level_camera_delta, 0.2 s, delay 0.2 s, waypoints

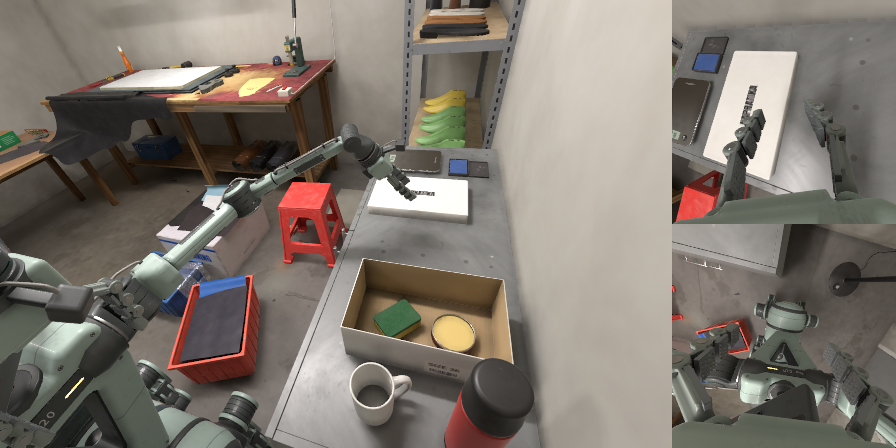R -318 328 153, 0 100 0, -30 0 -95, 116. L 150 518 745, 62 77 14, 8 12 -99, 61. Camera 665, -8 65 76, 99 12 0

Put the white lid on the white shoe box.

R500500500500500500500 L520550580492478486500
